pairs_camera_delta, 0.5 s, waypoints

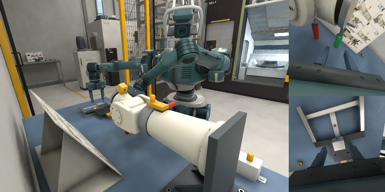R -306 22 1001, 4 95 31, 76 -24 61, 62. L -104 60 763, -53 72 -44, -85 -43 31, 44. Base. Camera 417, -4 -95 -32

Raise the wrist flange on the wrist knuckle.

R: position x=+0 y=+0 z=+0 rotation rx=+0.0 ry=-0.1 rz=+0.0 | L: position x=-34 y=+45 z=-30 rotation rx=-2.1 ry=+0.7 rz=+0.1 | base forward=+0 left=+0 turn_left=+0.0
